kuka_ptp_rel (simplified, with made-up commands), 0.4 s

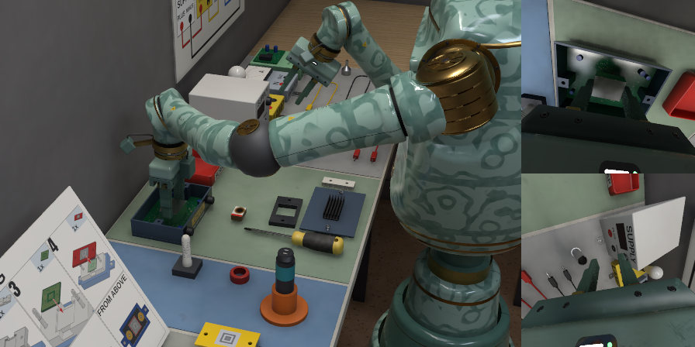R joints 13 15 -7 138 132 147 48, 415 -244 144, 50 0 -87, 87 -2 50, 35. L joints 72 12 -80 55 97 -97 71, 571 105 35, 1 0 -100, -2 -100 0, 50. Torso joints 359. Base. Camera 55 1294 900, 23 -82 -52, -96 -27 1

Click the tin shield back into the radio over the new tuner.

R: PTP_REL {A1 0.11, A2 0.03, A3 -0.04, A4 -0.09, A5 -0.01, A6 0.07, A7 -0.01}
L: PTP_REL {A1 -0.51, A2 -0.46, A3 0.02, A4 -1.16, A5 -0.68, A6 0.89, A7 -0.97}
L: GRIP(40.2)
